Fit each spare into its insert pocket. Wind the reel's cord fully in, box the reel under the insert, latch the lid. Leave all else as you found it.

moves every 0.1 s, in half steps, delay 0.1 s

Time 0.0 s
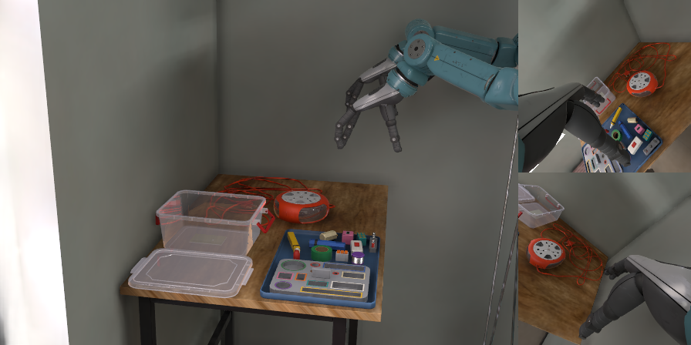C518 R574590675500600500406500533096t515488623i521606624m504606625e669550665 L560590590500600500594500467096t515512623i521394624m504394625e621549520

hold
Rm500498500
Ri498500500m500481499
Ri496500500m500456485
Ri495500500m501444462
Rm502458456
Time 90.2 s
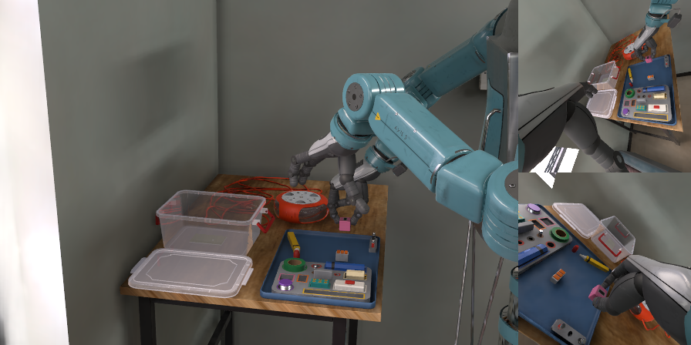C518 R549633590499600501402499519008t515531624i515565625m507544564e597574654 L532593509500600500556500417096t515536606i521371607m504370608e580567430

R437500409507500491500e430506399
R437498409507500491500e435496395
R437498409507498491500e444492391
R439498409505498491500e454490389
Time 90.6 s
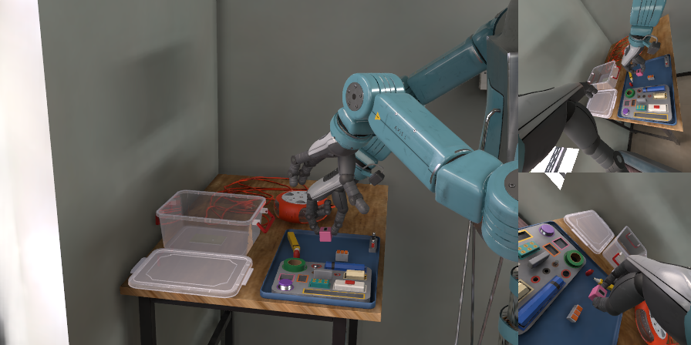C518 R536632572507600506402505519009t515531624i515565625m507545563e582576633 L532593509500600500556500417096t515536606i521371607m504370608e580567430

R437500409506500493500e463484383
R441500414506500493500e472480384
R446498423506500493500e482476388
R458506440e493480405
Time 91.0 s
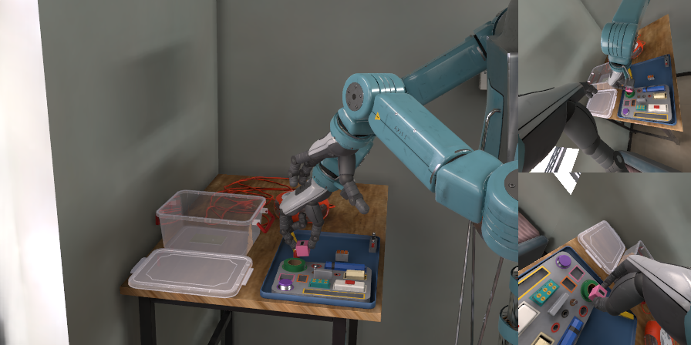C518 R523632553514598511403511519009t515531624i515565625m507545563e573572608 L532594509500600500556500417096t515536606i521371607m504370608e580567430

R470516458502498499500e501488428
R482526477502498499500
R492528490
R497520499
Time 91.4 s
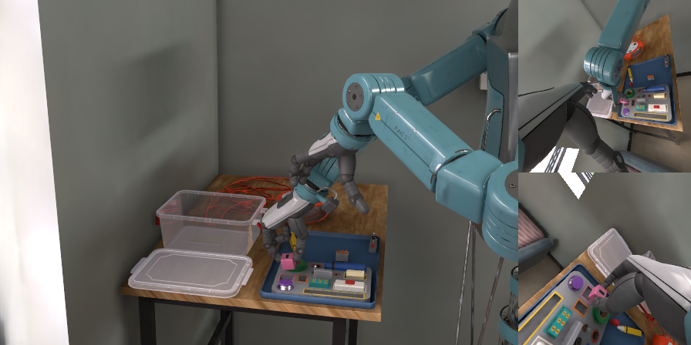C518 R516635543517598514403514519009t515531624i515565625m507545563e573569592 L532594509500600500556500417096t515536606i521371607m504370608e580567430

hold
hold
hold
hold
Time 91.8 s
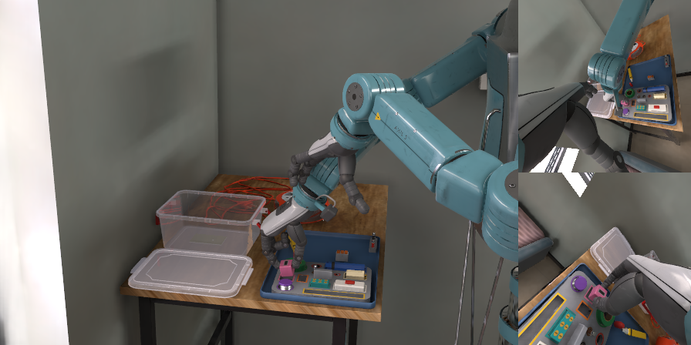C518 R516637543517598514403514519009t515531624i515565625m507545563e574570590 L532593509500600500556500417096t515536606i521371607m504370608e580567430

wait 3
R500502500
R500504500
R500506500
R500506500
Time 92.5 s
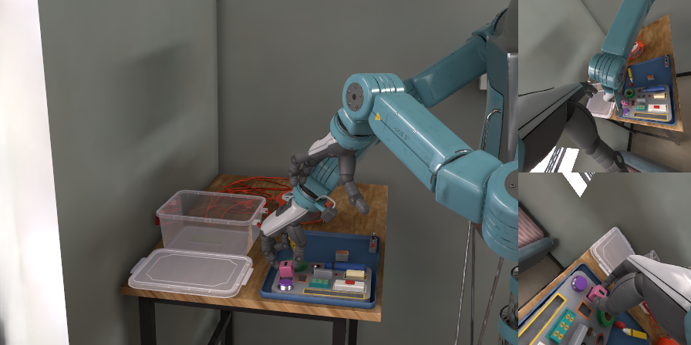C518 R516638543517598514403514519009t515531624i515565625m507545563e574570590 L532593509500600500556500417096t515536606i521371607m504370608e580567430

R500506500
hold
R497502499
R495502498
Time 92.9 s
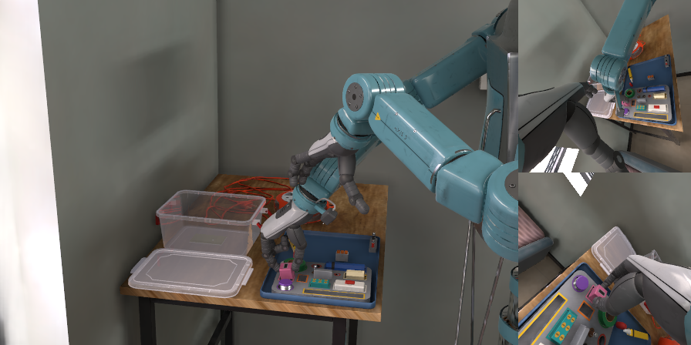C518 R516639543517598514403514519009t515531624i515565625m507545563e574571590 L532593509500600500556500417096t515536606i521371607m504370608e580567430

R495502498499500503500
R497502497496500506500
R503504501489500515500
R509506505483500522500
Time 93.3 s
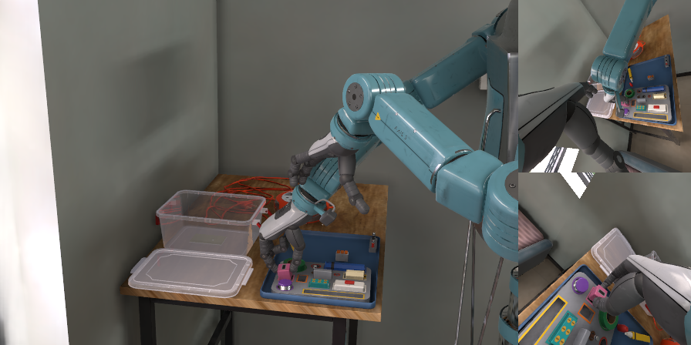C518 R515639543513598512402511519009t515531624i515565625m507545563e574571590 L532593509500600500556500417096t515536606i521371607m504370608e580567430

R510510509481500523500
R509512507484500519500
R506508504492500512500
R504504500
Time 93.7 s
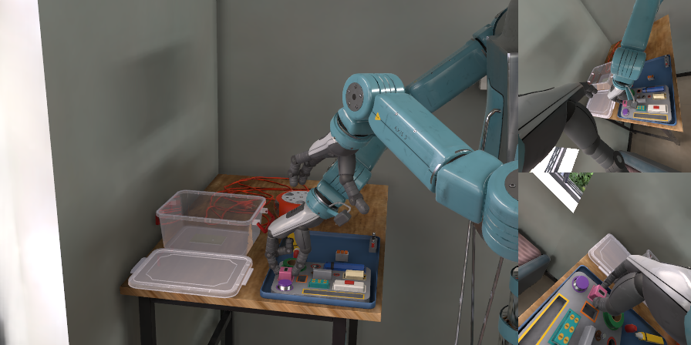C518 R516641544498600501402498518009t515531624i515565625m507545563e576577601 L532593509500600500556500417096t515536606i521371607m504370608e580567430

hold
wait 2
Rt500507498i501492498
Rt500499500i500499500
Ri500501500
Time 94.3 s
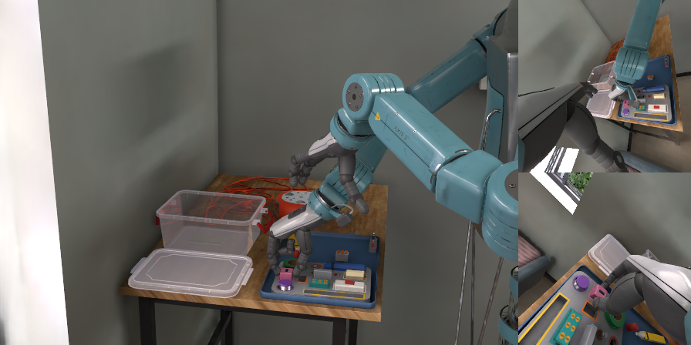C518 R516642544497600500402497518009t515531624i515565625m507545563e577577602 L532594509500600500556500417096t515536606i521371607m504370608e580567430

Rt500499500i500502500
Rt500498500i500502500
Rt500497500i500502500
Ri500502500
Rt500496500m500499503
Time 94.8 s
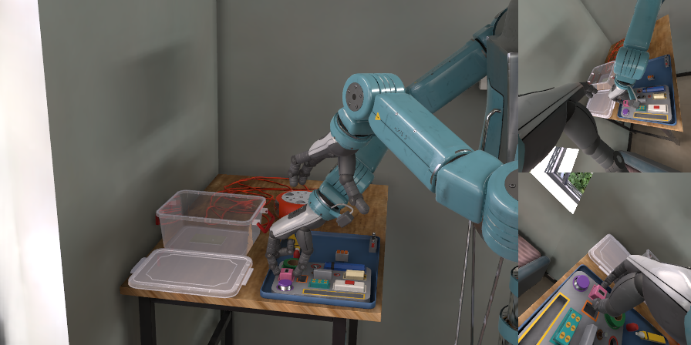C518 R516642544497600500402497518013t514528624i515568625m507545563e577577602 L532593509500600500556500417096t515536606i521371607m504370608e580567430

Rm500499507
Rt501498500m500498507
Rt501499500m499500506
Rm499500502
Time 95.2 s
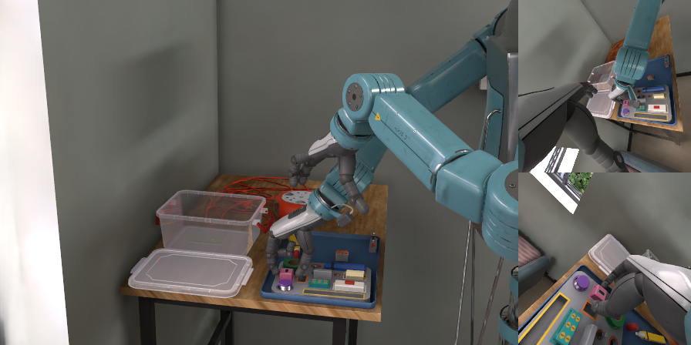C518 R516642544497600500402497518017t514525624i515570625m507543569e577577602 L532593509500600500556500417096t515536606i521371607m504370608e580567430

Rm500500502
Rm500500502
R500488500
R500466500m500500502
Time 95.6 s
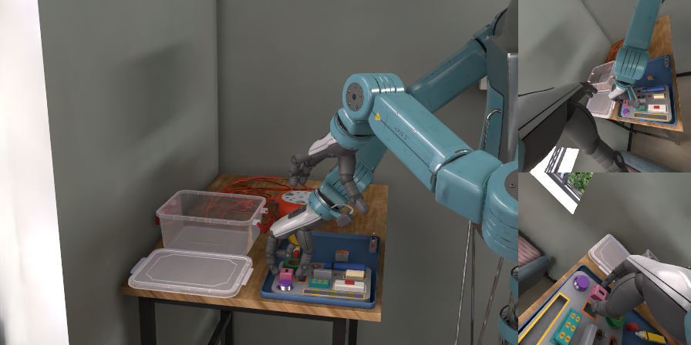C518 R517641544497600500402497518017t515524624i515570625m506543572e577577602 L532593509500600500556500417096t515536606i521371607m504370608e580567430

R512456513t500498500i500501500m500501502e489484531
R533462534500498500500
R555476555500496500500
R574490569501496497500
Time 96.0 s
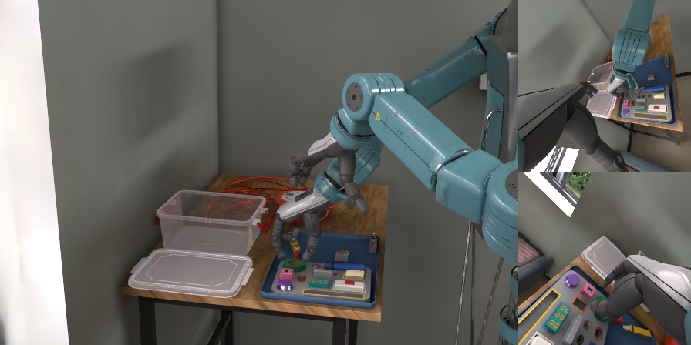C518 R521633548497600500402497517019t515523624i515571625m506544574e576575609 L532593509500600500556500417096t515536606i521371607m504370608e580567430

R581498575501496497500e528510594
R578502574e530506589
R570508566501498497500e534504577
R559516554501498497500e533506560
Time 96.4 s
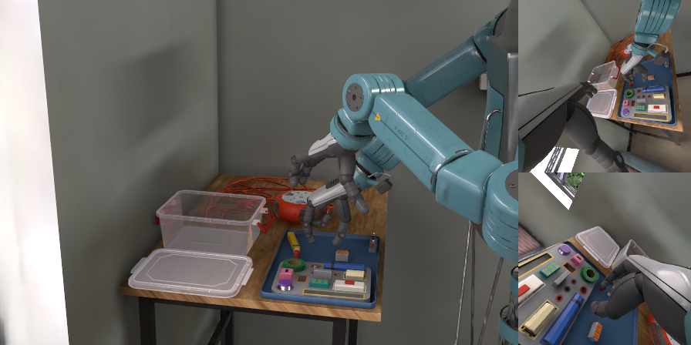C518 R537633563497600500401497515020t515523624i515571625m506544574e581577628 L532594509500600500556500417096t515536606i521371607m504370608e580567430

R543516541
R529514527502498499500
R517510515
hold
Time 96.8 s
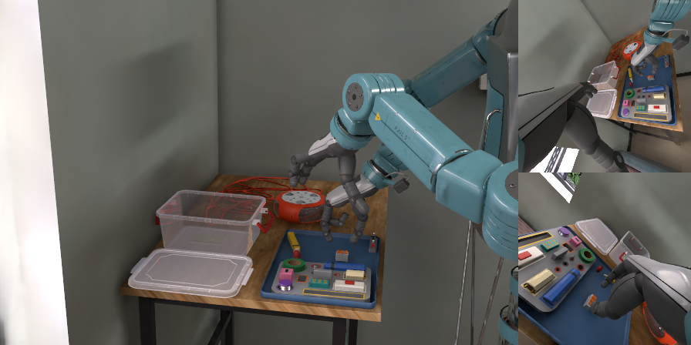C518 R546635571498600501401498513020t515523624i515571625m506544574e587578638 L532594509500600500556500417096t515536606i521371607m504370608e580567430

hold
R500500500
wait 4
R500510500497502499500
R501520502
R501526502500502500500
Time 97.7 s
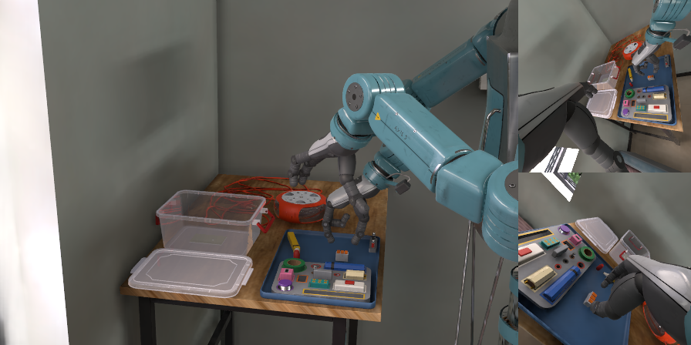C518 R546636571498600500401498514020t515523624i515571625m506544574e588579639 L532593509500600500556500417096t515536606i521371607m504370608e580567430

R500526500
R500522500
R500518500
hold
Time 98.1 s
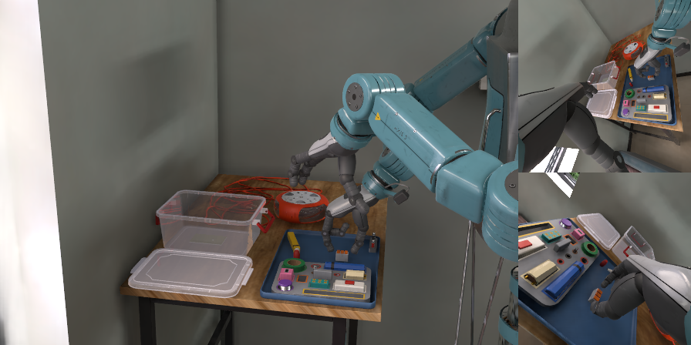C518 R546642571498600500401498515020t515523624i515571625m506544574e590581638 L532593509500600500556500417096t515536606i521371607m504370608e580567430

R500504500
hold
Rt500504500i500495500
hold
Rt500504500i500495500
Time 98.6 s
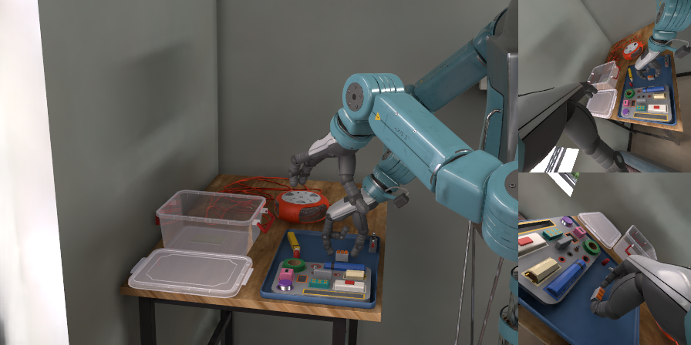C518 R546643571498600500401498515019t515523624i515570625m506544574e590582638 L532593509500600500556500417096t515536606i521371607m504370608e580567430

Rt500504500i500495500
Ri500495500
Rt500499500i500499500
Rt500505499i501494498m500500499
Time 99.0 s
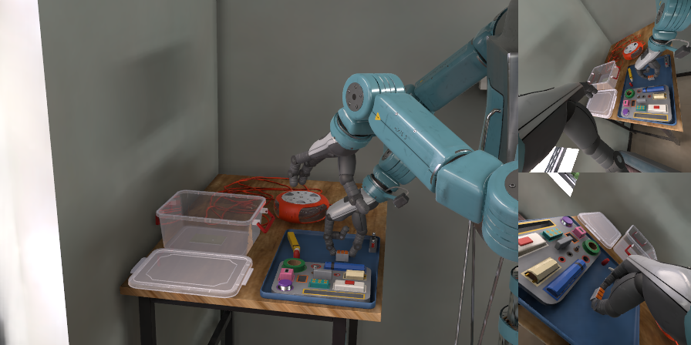C518 R546643571498600500401498515013t515527624i515565626m506544574e590582638 L532593509500600500556500417096t515536606i521371607m504370608e580567430

Rt501511497i502489496m500500497
Rt501516496i502485495
Ri502487496m500500497
Rt502516496i502487496m500500497
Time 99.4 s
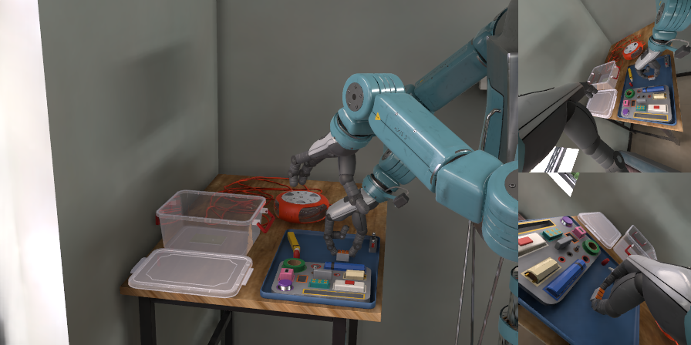C518 R546643571498600500401498515011t515527624i515563625m506544572e590582638 L532593509500600500556500417096t515536606i521371607m504370608e580567430

Rm500500497
Rm500500497
hold
Rm500500497
R500496500
R500478500e491488504
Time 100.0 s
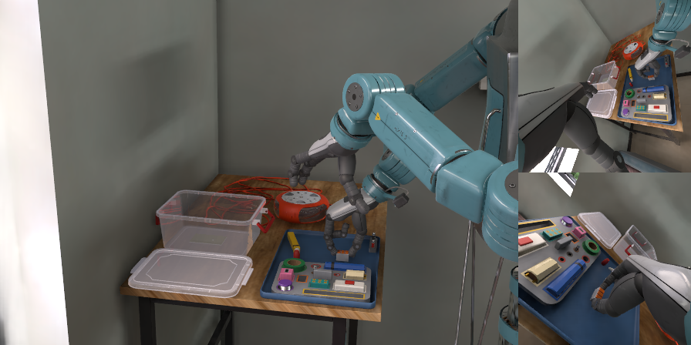C518 R546643571498600500401498515011t515528624i516563625m507544567e590582638 L532593509500600500556500417096t515536606i521371607m504370608e580567430

R500458500m500500497
R495452493502492499500
R490458487504482500500
R485476480504472500500
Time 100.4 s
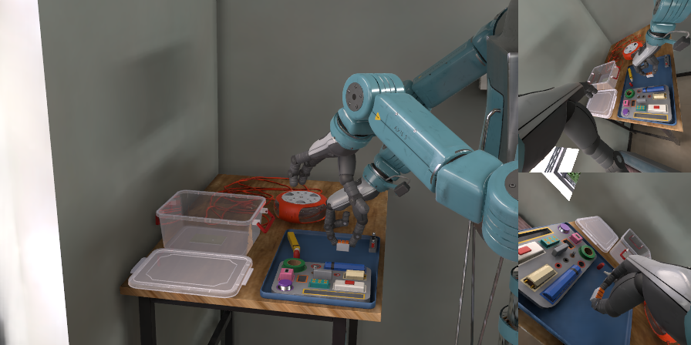C518 R546636571498600501401498513011t515528624i516563625m507544564e588579639 L532593509500600500556500417096t515536606i521371607m504370608e580567430

R483492475506464500500
R481498475506462500500e477476497
R483500475506464500500e479474496
R481500475506464500500e480476493
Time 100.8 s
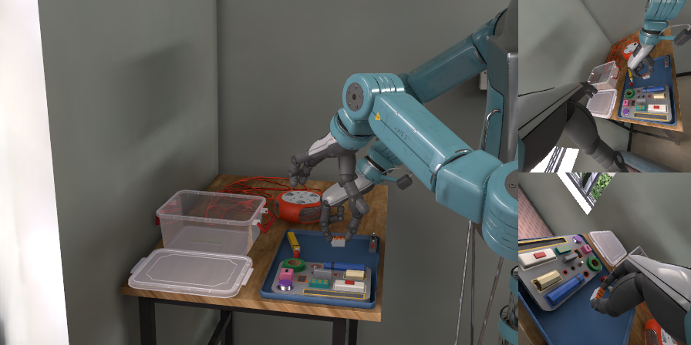C518 R542633566497600505401498489011t515528624i516563625m507544563e584574638 L532594509500600500556500417096t515536606i521371607m504370608e580567430

R483500475507462501500e482478492
R483500475507462501500e480480493
R481500475506464500500e481478491
R481500475506464500500e480476489
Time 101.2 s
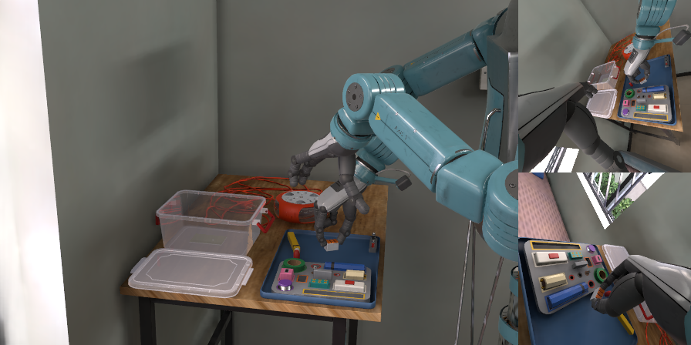C518 R538633561495599509407499462011t515528624i516563625m507544563e579569636 L532594509500600500556500417096t515536606i521371607m504370608e580567430

R483498475504462500500
R483500475506462500500
R481500475507464501500
R483500475507464501500
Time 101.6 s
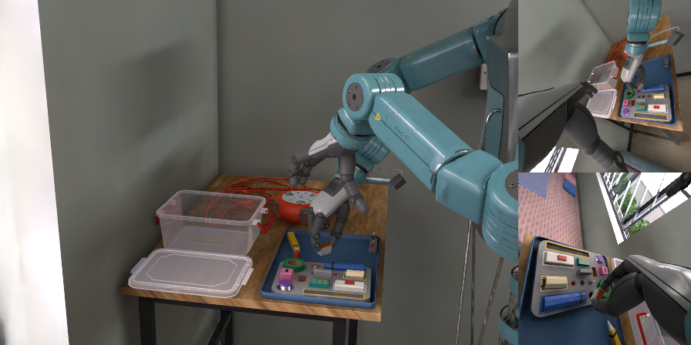C518 R534633556493599512421502439011t515528624i516563625m507544563e575564633 L532593509500600500556500417096t515536606i521371607m504370608e580567430

R484500476506464500500
R483498475506462500500
R481500475506462500500e477464471
R481500475506464500500e477464466
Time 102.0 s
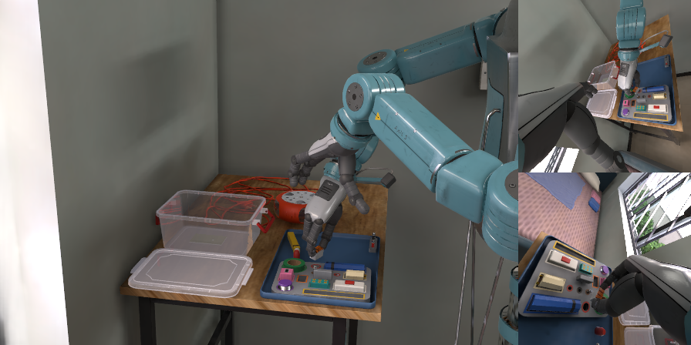C518 R531633551489598515440505420011t515528624i516563625m507544563e571559628 L532593509500600500556500417096t515536606i521371607m504370608e580567430

R484500476506464500500e478466463
R484500476506464500500
R482500477507464501500
R485510478505468502500
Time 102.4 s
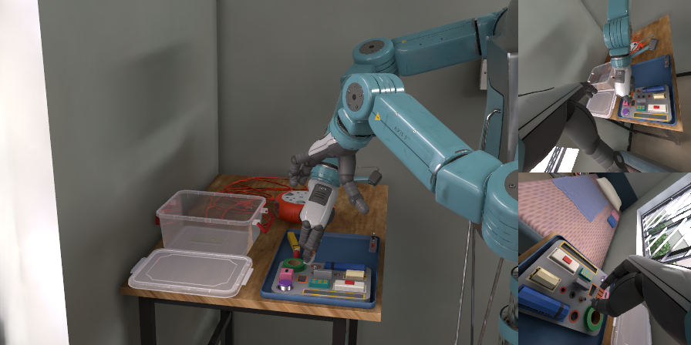C518 R527633546485597516464510407011t515528624i516563625m507544563e566552621 L532594509500600500556500417096t515536606i521371607m504370608e580568430

R489520483503476501500
R494524490502486499500
R498522496
R500514500
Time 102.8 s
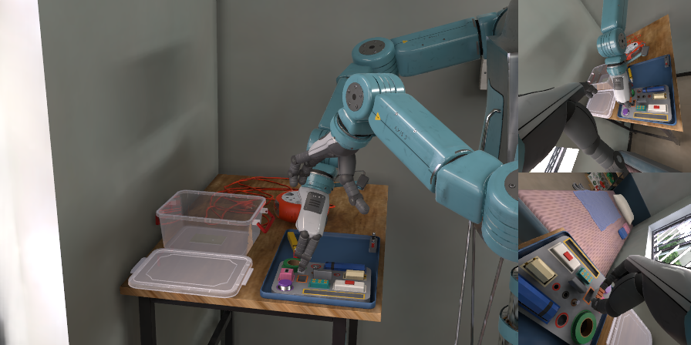C518 R524636542481597516480512403011t515528624i516563625m507544563e565552614 L532593509500600500556500417096t515536606i521371607m504370608e580567430

R501506502
hold
hold
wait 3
R500502500501500502500
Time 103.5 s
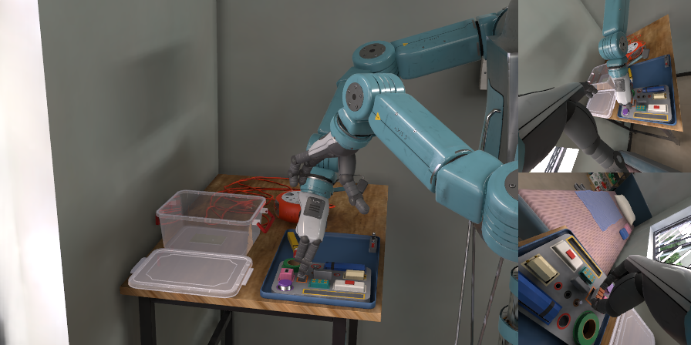C518 R524638542481597516481512403011t515528624i516563625m507544563e565554614 L532593509500600500556500417096t515536606i521371607m504370608e580567430

R502504499
R502506499501500502500
R502506499
R500506500
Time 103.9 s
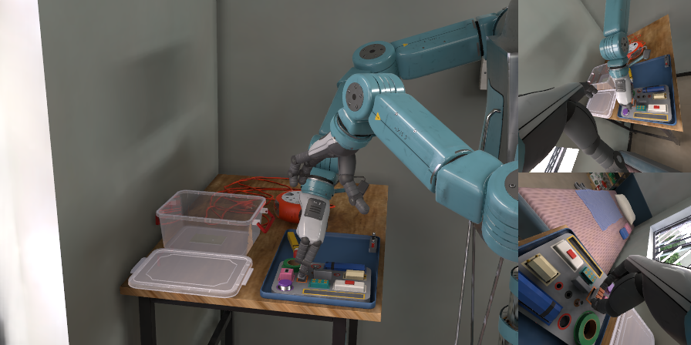C518 R524639542480597516481513403011t515528624i516563625m507544563e565554614 L532593509500600500556500417096t515536606i521371607m504370608e580567430

R500504500
R501504497
R502502495
R503502497499500498500
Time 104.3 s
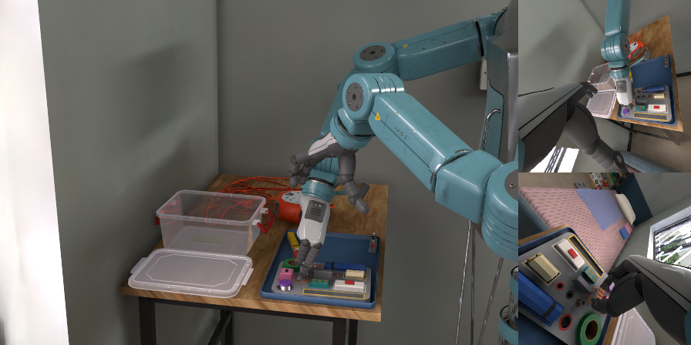C518 R524640542480597516481513403011t515528624i516563625m507544563e565554613 L532593509500600500556500417096t515536606i521371607m504370608e580567430

R503502497496500495500
R499504503486500486500
R494504507477500477500
R490504508476502478500
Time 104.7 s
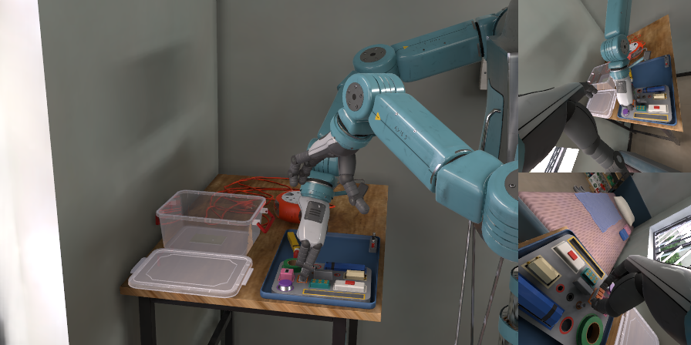C518 R525640541484598512481509402011t515528624i516563625m507544563e566556614 L532593509500600500556500417096t515536606i521371607m504370608e580567430

R492506508480500482500
R496504506489500489500
R497502503
hold
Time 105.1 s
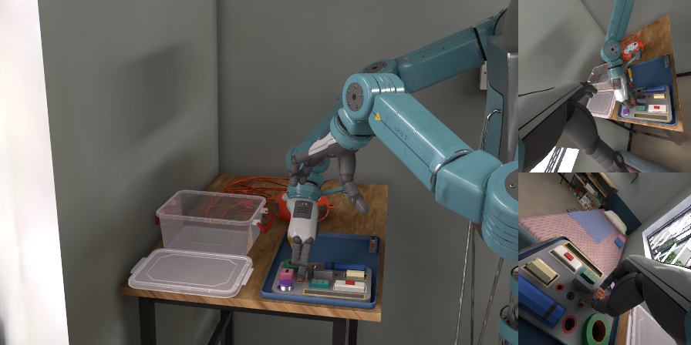C518 R524641542498600498481498402011t515528624i516563625m507544563e569564616 L532593509500600500556500417096t515536606i521371607m504370608e580567430

hold
hold
Rt501508498i501493498
Rt500499500i500499500
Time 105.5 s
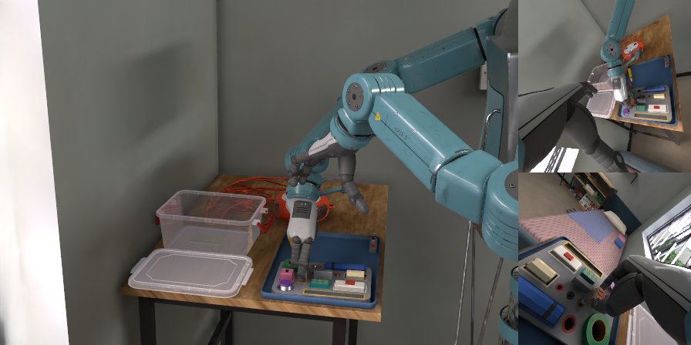C518 R524641543498600498481498402011t515528624i516564625m507544563e570564616 L532593509500600500556500417096t515536606i521371607m504370608e580567430

Ri500501500
Rt500498500i500501500
Rt500498500i500502500
Rt500497500i500502500
Rt500497500i500503500
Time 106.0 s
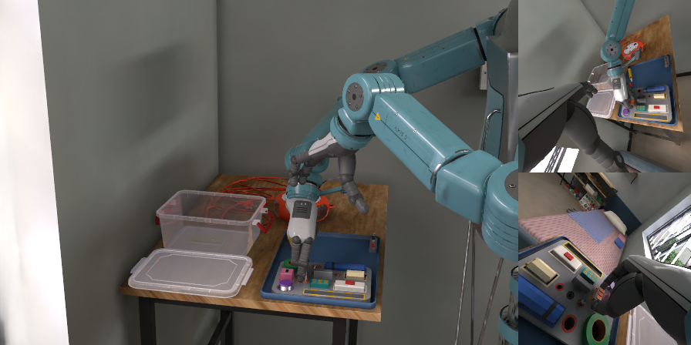C518 R524641543498600499481498402015t515525624i515566625m507544563e569564616 L532593509500600500556500417096t515536606i521371607m504370608e580567430

Ri500503500m500499504
Rm500500506
Ri500502500m500499507
Rm500500506
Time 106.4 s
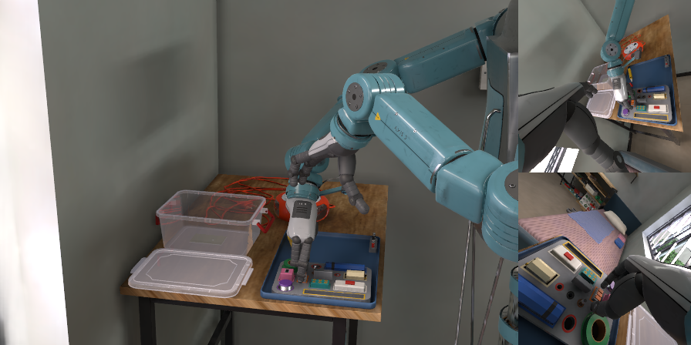C518 R524641543498600499481498402019t515523624i515569625m507544568e569564616 L532593509500600500556500417096t515536606i521371607m504370608e580567430

Rm500500505
Rm500500502
Rm500500502
R500490500
R500470500
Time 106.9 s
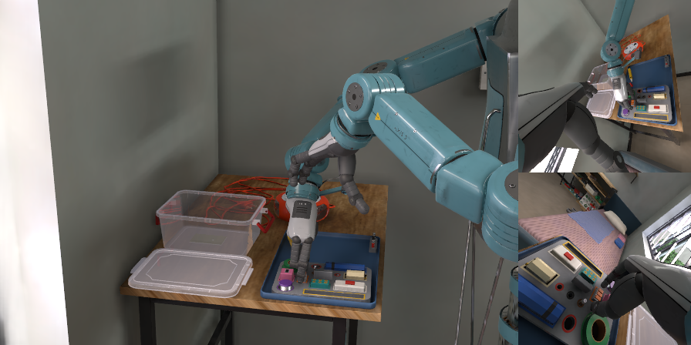C518 R524641543498600499481498402019t515523624i515571625m507543573e569564616 L532593509500600500556500417096t515536606i521371607m504370608e580567430

R506460510500502500500e490464528
R521464526500508500500
R537474548500514500500
R554488569499520498500
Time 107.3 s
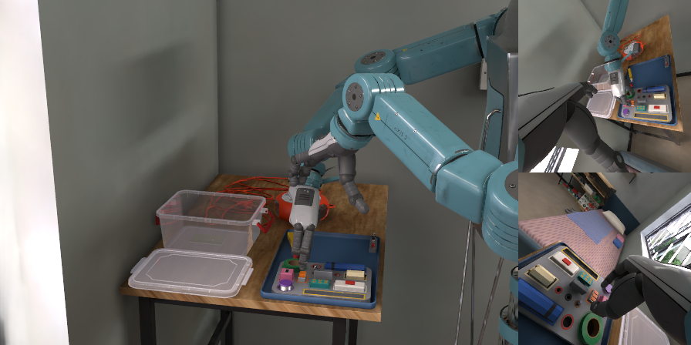C518 R525635545497600499479498402019t515523624i515571625m507543574e568557622 L532593509500600500556500417096t515536606i521371607m504370608e580567430

R565496579497524499500
R570498580497524497500
R569496578497524497500t500505500i500495500
R568498580499524498500t500510500i500490500
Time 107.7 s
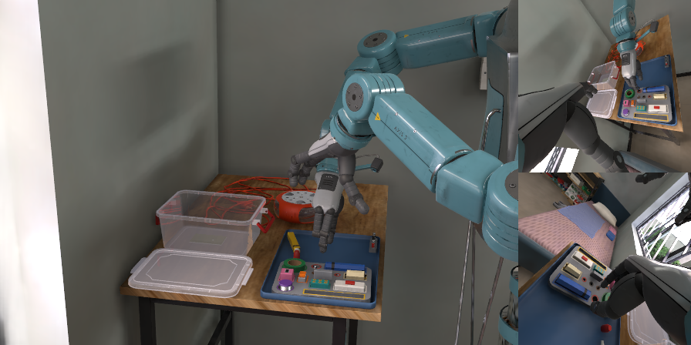C518 R538633560497600498464497407019t515523624i515571625m507543574e573550641 L532593509500600500556500417096t515536606i521371607m504370608e580567430

R564500582499524498500t500504499i500496499
R564502582499524498500t500501500i500499500
R562506576500522500500t500503500i500497500
R558510571500522500500t500502501i500497501
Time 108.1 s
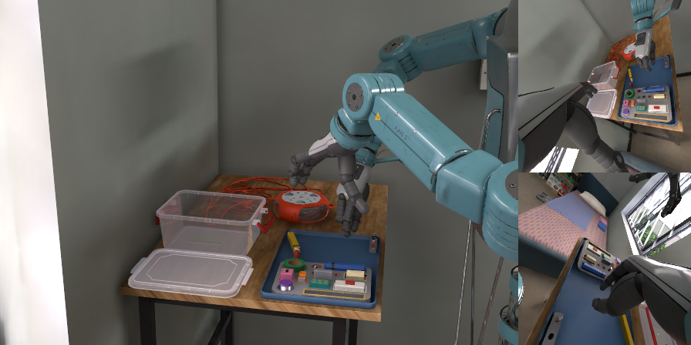C518 R552632577497600497448496415010t515529624i515564625m507543574e591555660 L532593509500600500556500417096t515536606i521371607m504370608e580567430

R551512561499518498500t500504500i500496500
R540512550499514498500t500504499i500495499
R530512535500510500500t501511497i502489497m500500497
R519508525500508500500t500501500i500501500m499500500
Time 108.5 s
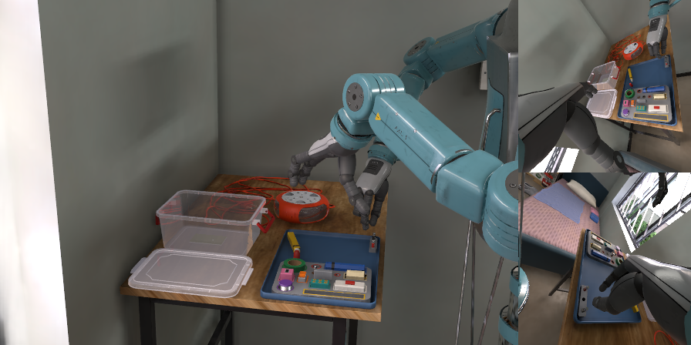C518 R563635590497600497437496423005t515532624i515560625m507543574e608557670 L532593509500600500556500417096t515536606i521371607m504370608e580567430

R512504514t500498501
Ri499506502
R501502502
hold
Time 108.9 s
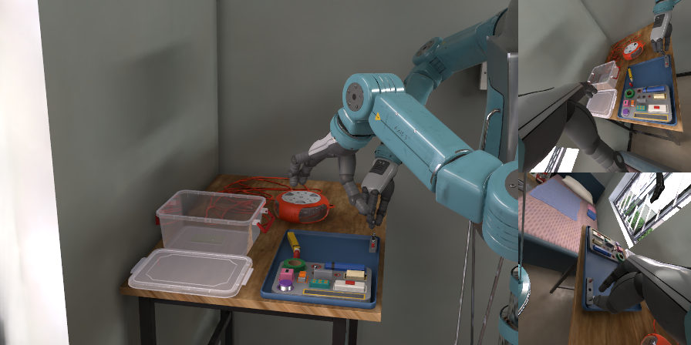C518 R566636594497600497434496425003t515534624i516560625m506543574e613557672 L532593509500600500556500417096t515536606i521371607m504370608e580567430

hold
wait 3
R500512500500502500500
R500524500
R500528500
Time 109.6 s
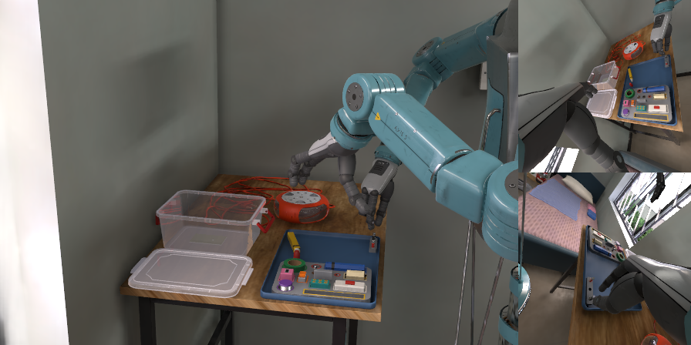C518 R566637594497600497434496425004t515533624i516561626m506543574e612558672 L532593509500600500556500417096t515536606i521371607m504370608e580567430

R500522500502500499500
R500512500
hold
R500502500
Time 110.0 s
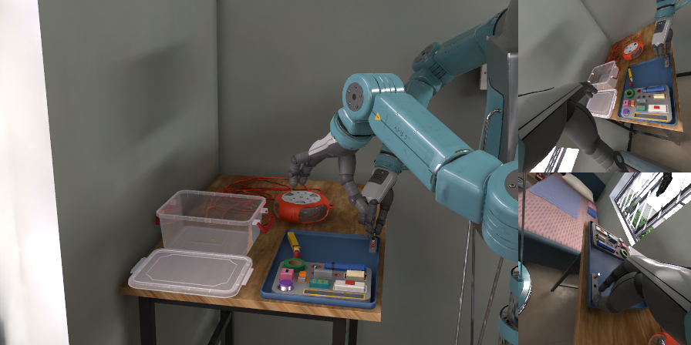C518 R566641594498600498433497426004t515533624i516561626m506543574e612561671 L532593509500600500556500417096t515536606i521371607m504370608e580567430

Rt500503500i500496500
Rt500505500i501494500
Rt500505500i501493500
Rt500505500i501493499
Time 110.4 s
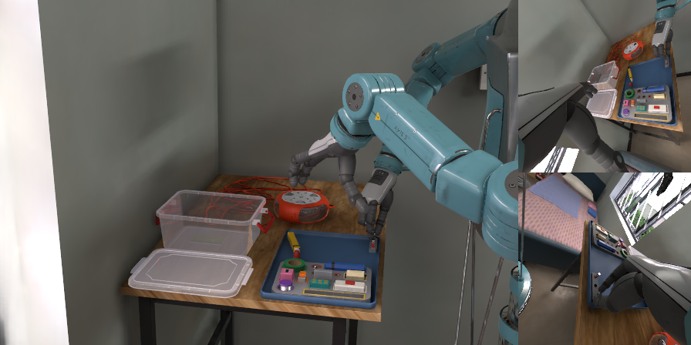C518 R566641594498600498433497426000t515535624i516558626m506543574e612561671 L532593509500600500556500417096t515536606i521371607m504370608e580567430

Rt500501500i500496499
Rt500504499i500494498m500500499
Rt501507497i501493497m501500497
hold
